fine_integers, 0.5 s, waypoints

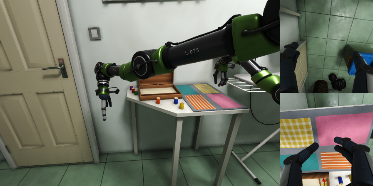R 694 -75 887, 0 0 -100, -100 -1 0, 37, tips 0 -28 146, 12 27 146, -12 27 146. L 530 683 818, 0 0 -100, -100 0 0, 126, tips 0 75 145, 12 -74 147, -12 -74 147. Base. Camera -145 524 1200, 92 -5 -39, -7 -100 -4
69424,-7533,88725,22271,-22138,-20,3729,0,-2764,14569,1152,2676,14641,-1151,2676,14641,52992,68282,81805,22195,-22178,-1,12610,0,7519,14543,1152,-7410,14652,-1151,-7410,14652,0,0,0

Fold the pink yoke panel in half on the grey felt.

69851,-8000,80174,22280,-22140,-28,3766,0,-2791,14575,1152,2712,14649,-1151,2712,14649,52948,68269,81795,22191,-22175,-2,12610,0,7519,14542,1152,-7410,14652,-1152,-7410,14652,-1,-3,4
